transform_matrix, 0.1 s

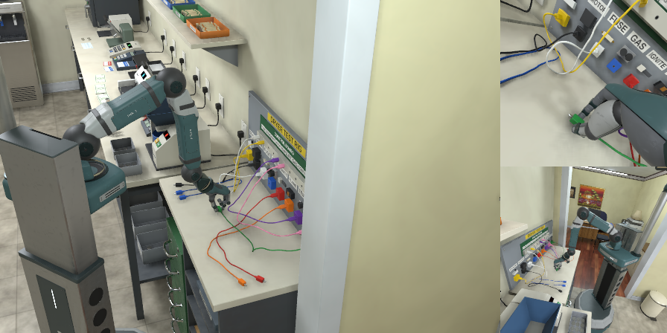R 483 -227 835, 4 6 -100, 81 -58 0, 3, tips 15 34 125, 15 60 126, 6 43 74. Base. Camera -946 -1194 2007, 75 44 -50, 50 -86 0
matrix: 0.583 0.811 0.044 0.483 0.809 -0.585 0.056 -0.227 0.071 0.003 -0.997 0.835; gripper: 0.003; thumb: 0.015 0.034 0.125; index: 0.015 0.060 0.126; middle: 0.006 0.043 0.074
base: 0.000 0.000 0.000

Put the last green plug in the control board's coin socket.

matrix: 0.584 0.811 0.041 0.483 0.809 -0.585 0.055 -0.227 0.069 0.001 -0.998 0.833; gripper: 0.000; thumb: 0.016 0.038 0.123; index: 0.016 0.056 0.124; middle: 0.006 0.043 0.073
base: 0.000 0.000 0.001
